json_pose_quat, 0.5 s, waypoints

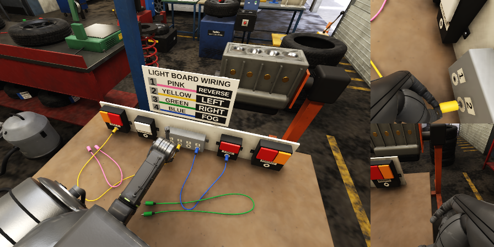R 416 -339 181, -11 64 -77, 96 -13 -24, 26, tips 12 13 105, 12 66 105, 5 37 62, -8 34 55, -18 33 50. L 500 324 50, 75 -26 -62, 29 -71 64, 0, tips 12 -32 105, 13 -48 106, 6 -37 57, -8 -34 51, -18 -34 46. Base. Head 32 45. Camera 122 41 693, 61 37 -70, 52 -85 0
{"right": {"position": [0.416, -0.339, 0.181], "rotation": [0.299, -0.732, -0.588, -0.168], "gripper": 0.026, "thumb": [0.012, 0.013, 0.105], "index": [0.012, 0.066, 0.105], "middle": [0.005, 0.037, 0.062], "ring": [-0.008, 0.034, 0.055], "little": [-0.018, 0.033, 0.050]}, "left": {"position": [0.500, 0.324, 0.050], "rotation": [0.263, 0.855, 0.277, 0.351], "gripper": 0.000, "thumb": [0.012, -0.032, 0.105], "index": [0.013, -0.048, 0.106], "middle": [0.006, -0.037, 0.057], "ring": [-0.008, -0.034, 0.051], "little": [-0.018, -0.034, 0.046]}, "base": [0.000, 0.000, 0.000], "head": [0.550, 0.779]}

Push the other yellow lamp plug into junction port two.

{"right": {"rotation": [0.298, -0.733, -0.588, -0.167]}, "left": {"position": [0.509, 0.325, 0.050], "thumb": [0.014, -0.048, 0.099], "index": [0.016, -0.032, 0.099], "middle": [0.006, -0.037, 0.055], "ring": [-0.008, -0.035, 0.049], "little": [-0.018, -0.034, 0.044]}}
